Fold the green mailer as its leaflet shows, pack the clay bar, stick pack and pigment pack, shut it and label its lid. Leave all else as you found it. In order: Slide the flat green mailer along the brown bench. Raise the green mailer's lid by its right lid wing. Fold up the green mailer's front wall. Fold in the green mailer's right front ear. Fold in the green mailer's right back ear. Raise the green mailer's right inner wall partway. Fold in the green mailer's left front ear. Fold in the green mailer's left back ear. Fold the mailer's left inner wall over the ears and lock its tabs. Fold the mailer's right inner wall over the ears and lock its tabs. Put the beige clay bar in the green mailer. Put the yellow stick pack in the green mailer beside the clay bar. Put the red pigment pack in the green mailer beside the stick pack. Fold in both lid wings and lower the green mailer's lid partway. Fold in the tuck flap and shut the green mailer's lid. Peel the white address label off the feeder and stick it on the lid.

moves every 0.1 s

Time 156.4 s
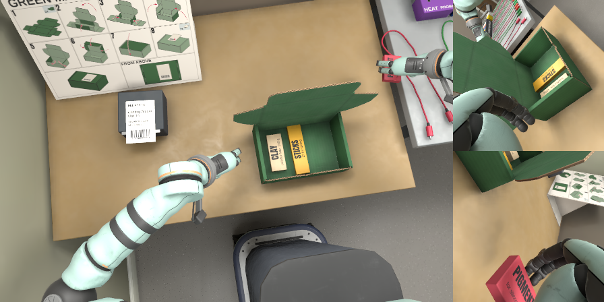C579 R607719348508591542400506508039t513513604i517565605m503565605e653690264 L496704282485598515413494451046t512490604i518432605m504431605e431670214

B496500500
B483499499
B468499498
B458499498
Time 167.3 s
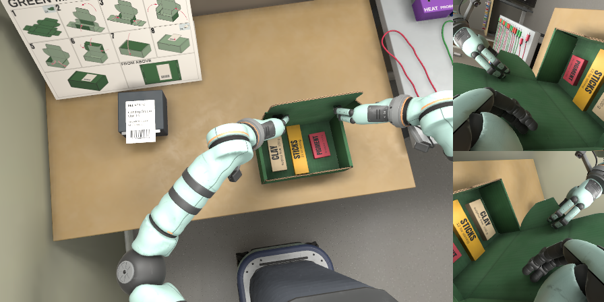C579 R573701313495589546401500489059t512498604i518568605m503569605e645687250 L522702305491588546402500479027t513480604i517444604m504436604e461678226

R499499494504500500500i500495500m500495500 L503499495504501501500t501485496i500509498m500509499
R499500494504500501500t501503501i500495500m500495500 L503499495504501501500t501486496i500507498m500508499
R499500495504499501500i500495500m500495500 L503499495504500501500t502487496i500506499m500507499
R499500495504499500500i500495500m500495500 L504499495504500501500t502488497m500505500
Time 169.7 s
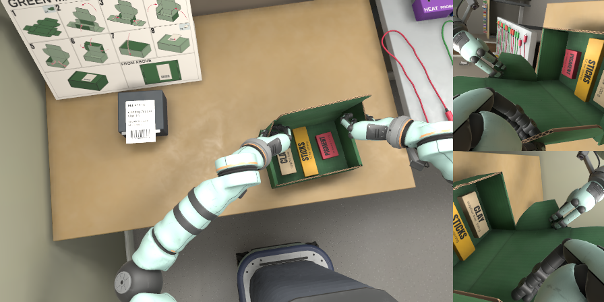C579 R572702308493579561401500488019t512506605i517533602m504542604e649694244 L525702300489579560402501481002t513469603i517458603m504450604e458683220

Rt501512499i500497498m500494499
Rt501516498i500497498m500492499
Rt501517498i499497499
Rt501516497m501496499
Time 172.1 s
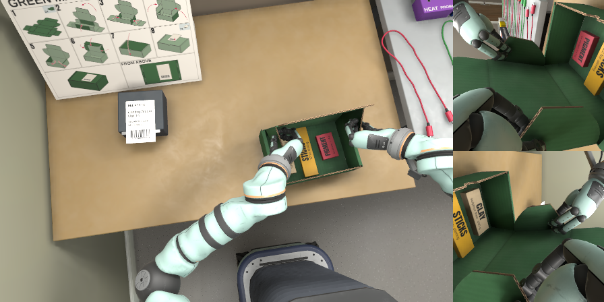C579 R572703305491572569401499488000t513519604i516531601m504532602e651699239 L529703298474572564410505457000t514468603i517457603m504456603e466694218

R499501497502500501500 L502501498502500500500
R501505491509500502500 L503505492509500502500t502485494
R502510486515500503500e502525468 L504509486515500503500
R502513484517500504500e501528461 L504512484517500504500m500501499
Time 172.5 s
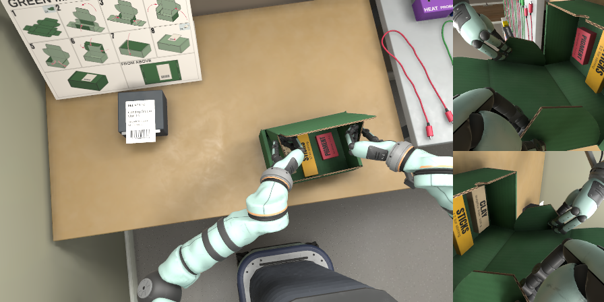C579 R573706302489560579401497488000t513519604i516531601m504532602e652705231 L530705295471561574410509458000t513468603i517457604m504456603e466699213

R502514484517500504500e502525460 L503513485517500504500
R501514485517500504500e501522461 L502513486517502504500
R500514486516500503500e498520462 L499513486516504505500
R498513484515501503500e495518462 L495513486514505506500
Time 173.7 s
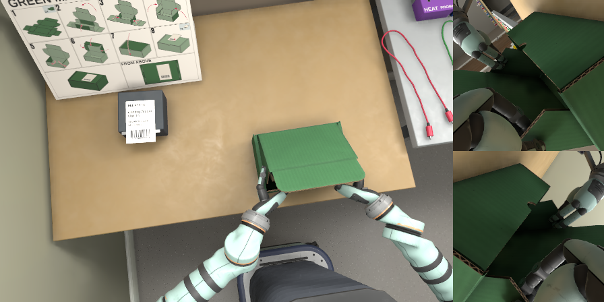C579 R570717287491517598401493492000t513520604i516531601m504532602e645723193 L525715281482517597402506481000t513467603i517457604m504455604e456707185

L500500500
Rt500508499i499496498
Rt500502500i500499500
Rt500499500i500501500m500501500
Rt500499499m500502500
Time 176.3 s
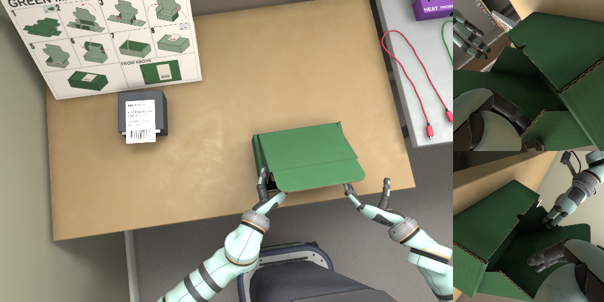C579 R585715274500531595400494502081t512490603i518587605m503589606e650721177 L525715281482517597402506481000t513467604i518457604m504455605e456707185

R531499503478514497500e481506505 Lt504485493i499512494
R528497509478515497500 Lt504486494
R524494515478515497500 Lt504490496i499509496m501500500
R518491522478515497500e478504556 Lt504488495i499510495m501501500
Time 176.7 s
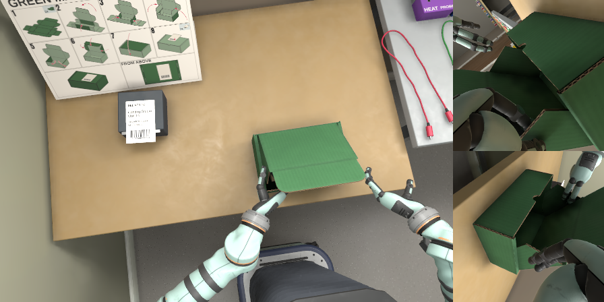C579 R598716277521560578403503524081t512490603i518589604m503589606e641724186 L525715281482517597402506481000t513467603i518457604m503455605e457707185

R513488528478515497500e481497569 Lt504486495i499511495
R508486532478515497500e481488574 Lt504484493i498512494m500503499
R502485534478515497500e482479574 Li497511495
R497486534478514497500e483472569 Li495509495
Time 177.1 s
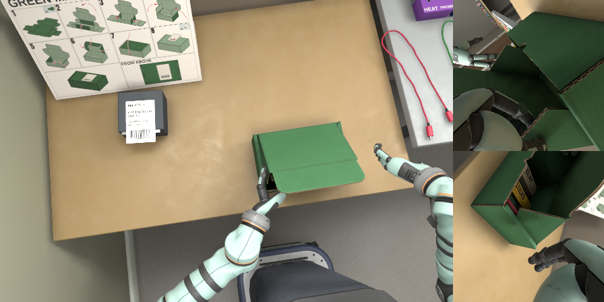C579 R602711290538580547411519541081t512490603i518589604m503589606e633719217 L525715281482517597402506481000t515468604i523458604m504455605e457707185

R492488534479514497500e477469561 Lm500502499
R486489533479514496500e476464555
R480491530479514497500e480459551 Lt503485494i497512494
R474493526479514497500e483455545 Lt503486494
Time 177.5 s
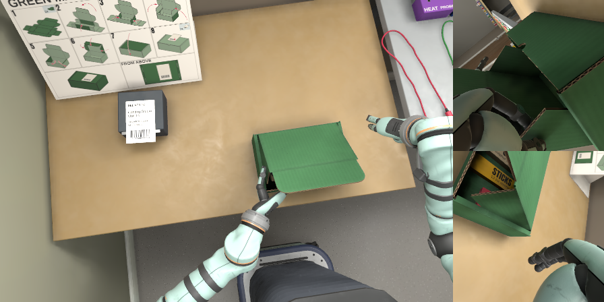C579 R596708304549587509422539549081t512490603i518589604m503589606e624703242 L524716281482517597402506481000t514467603i518457604m503454605e456707184

R470495521482512498500e482457537 Lt503490497i498509496m500501500
R465497515491507499500e481467524 Lt503491497
R459500508e483476515
R454502503e484477512
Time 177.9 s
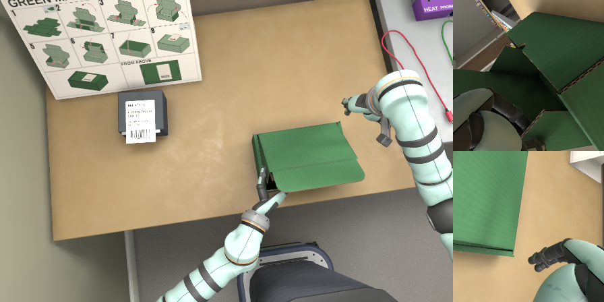C579 R580707311551585488429550550081t512490603i518589604m503589606e615687254 L524716281482517597402506481000t513467604i517457604m503454606e456707184

R451504500e483475511
R449506497e481474510
R451509494e474479505
R453512491e468487498
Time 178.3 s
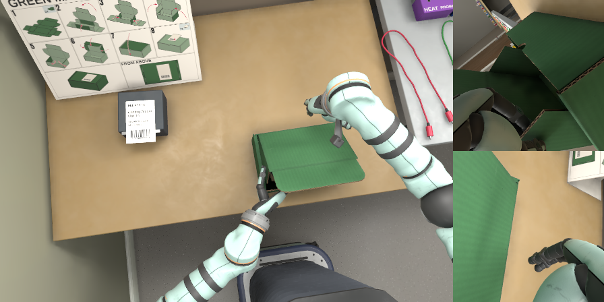C579 R558709310552585488430550551081t512490603i518589604m503589606e605676258 L524716281482517597402506481000t513467604i517457604m503454606e457707184

R455515489
R465518489501499501500
R476520491501497501500 Lt504489496i500511495m500502499
R488520494501496501500 Lt504490497i500509496m500501499
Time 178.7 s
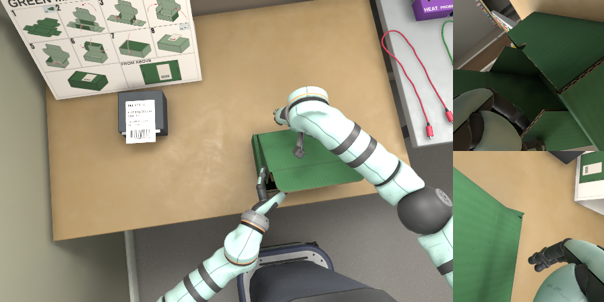C579 R542717306552585489429549550081t512490603i518589604m503589606e593674255 L524716281482517597402506481000t513467604i517457604m503454606e457707184

R498518497501497501500 Lt503490496
R501510498 Li499510495
R501502498500499500500 Li500509496
R501499499500499500500
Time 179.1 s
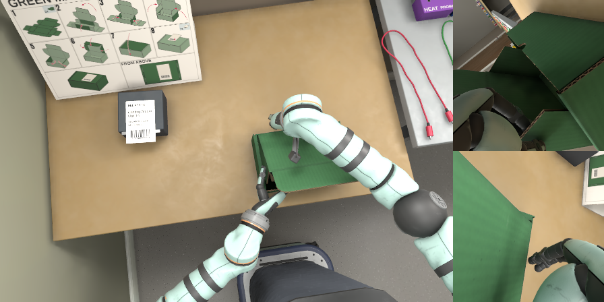C579 R541722306552585491427549548081t512490603i518589604m503589606e592676254 L524716281482517597402506481000t513467604i516457604m503454605e457707184

hold
Lt504489496i499510495
Lt504487495i498511495m500502499
Lt504485494i498512494m500503499
R502498498
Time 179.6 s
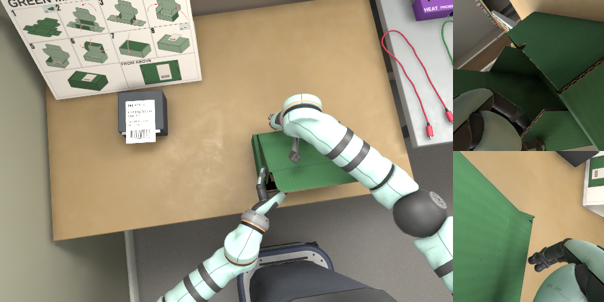C579 R541722306552585492427549547081t512490603i518589604m503589606e592675254 L524716281482517597402506481000t513467603i518457604m503454605e457707184

R503498498 Lt503488496i499511495m500502500
Lt503490497i499510496m500501500
hold
Lt504489496
Li499509496
hold
Li499510495
Lt504488495i499511495
Lt503489496i500509495
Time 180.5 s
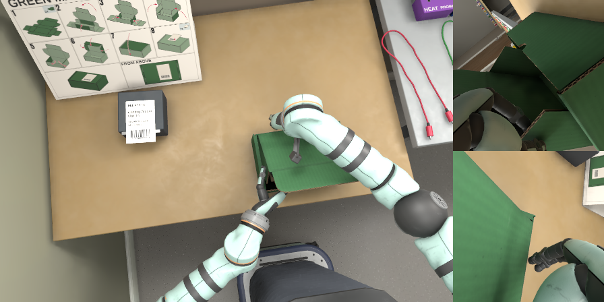C579 R541722306552585492427549547081t512490603i518589604m503589606e593676254 L524716281482517597402506481000t513468604i517457604m503454606e457707184

Lt503490496
hold
Lt504488495i498510495
Lt504486495i498511495m500502499
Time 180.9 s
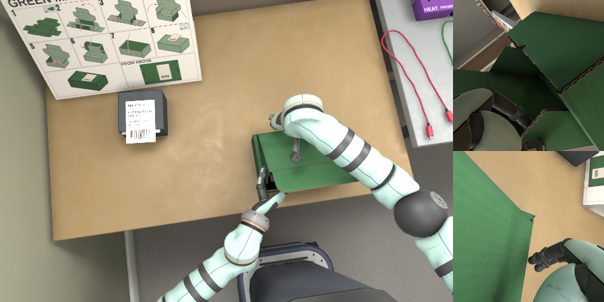C579 R541722306552585492427549547081t512490603i518589604m503589606e593676254 L524715281482517597402506481000t514467604i518457604m503454606e457707184

Lt504484494i498512494m501503498
Li498513494
Li496512494
Lt503485494
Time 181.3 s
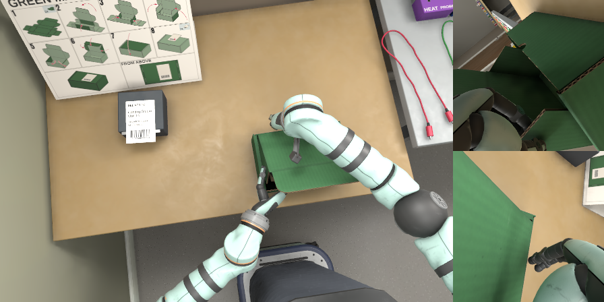C579 R541722306552585492427549547081t512490603i518589604m503589606e593676254 L524716281482517597402506481000t513467604i517457604m504455605e457707184

Lt503490497i499509496m500501500
hold
hold
Lt503490496
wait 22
Lt503492497i499508496
Lt501497499i499503499m500501500
Lt500501500i500499500m500499500
Lt500501500m500498500
Lt500502500i500498500m500497500
Lt500502500i500498500m500497500
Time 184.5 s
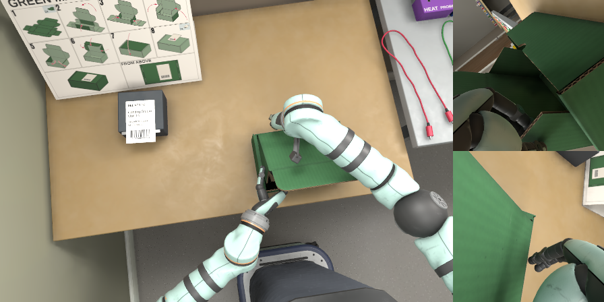C579 R541722306552585492427549547081t512489603i518589604m503589606e593676254 L524716281482517597402506481003t513470604i518455605m504453606e457707184

Lt500505500i500493500m500494500
Lt500507501i500491501m500492500
Rt501500500 Li500491501
Lt500504500
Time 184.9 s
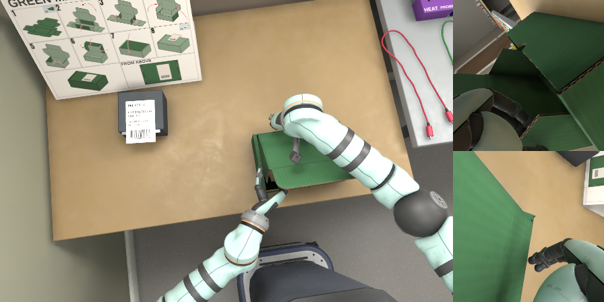C579 R541722306552585492427549547081t512489603i518589604m503589606e593676254 L524716281482517597402506481017t513476605i518447605m504445606e457707184

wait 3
Rt502501500
Li499500500
hold
Rt502501500
Rt502502500
Rt503503500
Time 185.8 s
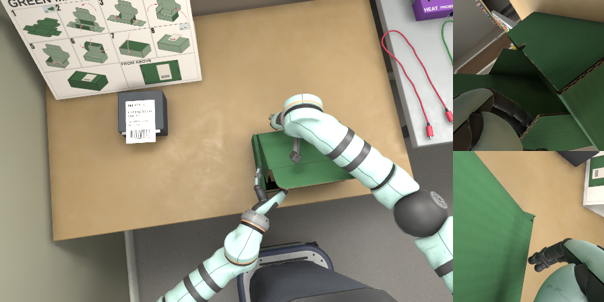C579 R541722306552585492427549547081t512490602i518589604m503589606e593676254 L524716281482517597402506481021t513477604i517444605m504444606e457707184

Rt503504501
L502498500
hold
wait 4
Rt504502501
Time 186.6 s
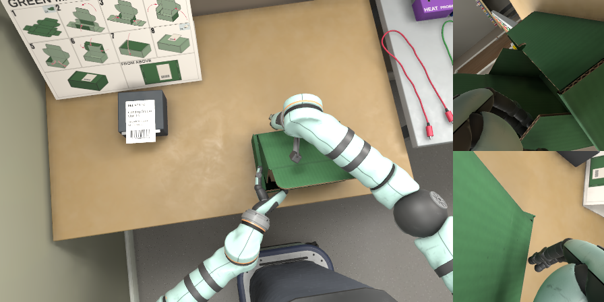C579 R541722306552585492427549547081t512491603i518589604m503589606e593676254 L525715281482517597402506481021t513477604i517444605m504444606e457707185

hold
Rt504502500
Rt503503500 Lt500501501i500498500m500499500
L502497492t500507501i500493500m500493500
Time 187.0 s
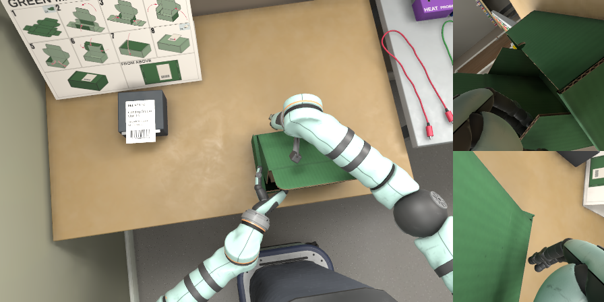C579 R541722306552585492427549547081t514492603i518589604m503589606e593676254 L525715281482517597402506481022t513478605i517444605m504443606e457707185

L502496483t500508500i500491500m500492500
L503494474
L504492467
L501491468499502493500
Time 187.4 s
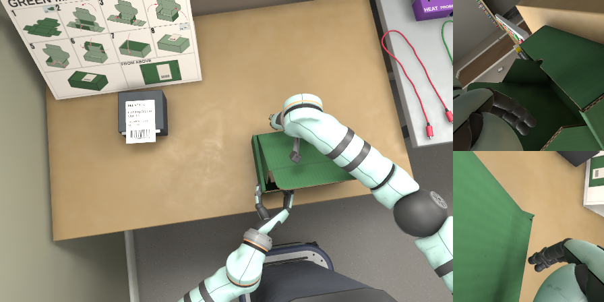C579 R541722306552585492427549547081t514493603i518589604m503589606e593676254 L526713269483518597402507481037t513485604i517435606m504436606e455707177

L496491474497505483500
Rt502501501 L493490478495508477500
L491490480495508475500
L491490484495508474500
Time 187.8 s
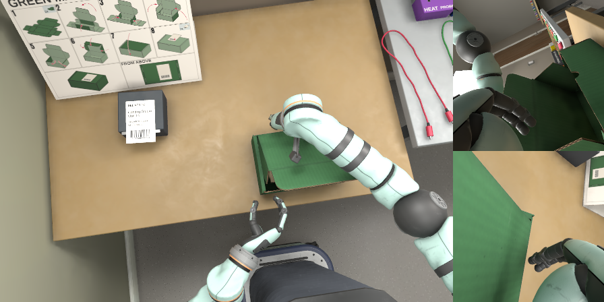C579 R541722306552585492427549547081t514492603i518589604m503589606e593676254 L522710259501528596409540490037t513485604i517435605m504436606e453705161

Rt501502500 L493489487495508475500
L497488491495506475500
L500488496495504474500
L502488500496502473500
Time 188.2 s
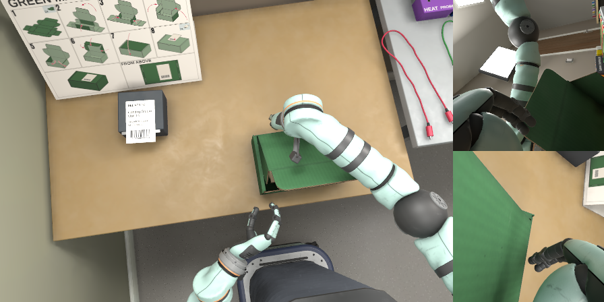C579 R541722306552585492427549547081t514493603i518589604m503589606e593676254 L522705256522531593431572492037t513485604i517435605m504436606e457707152

L504488504496501473500
L506487505496501474500
L507487506495501474500
L507487506495501474500
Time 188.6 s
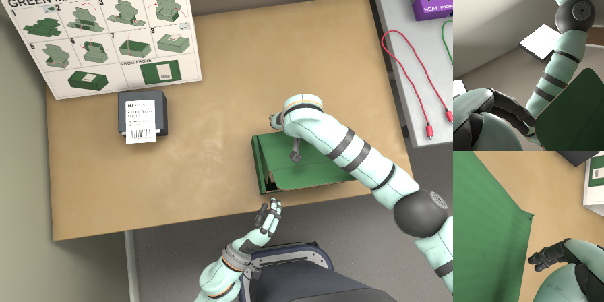C579 R541722306552585492427549547081t514493603i518589604m503589606e593676254 L524700259535525590465593487037t513485604i517435605m504436606e469715151

Rt501501500 L507487506496500474500
L507487506496500474500
L507487506495501473500
L507488506495501473500
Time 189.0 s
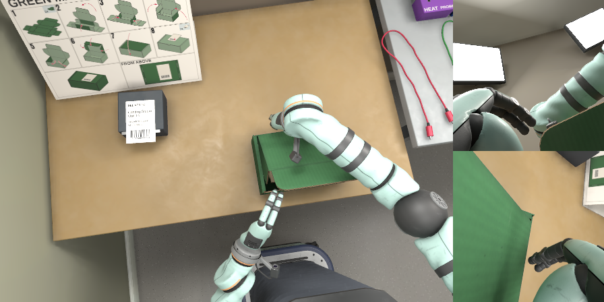C579 R541722306552585492427549547081t514494603i518589604m503589606e593676254 L527694262545515588506598480037t513485604i517435605m504436606e484721151

L507488505495501474500
L507488505495501474500
L507488506496501474500
L505491504497501482500
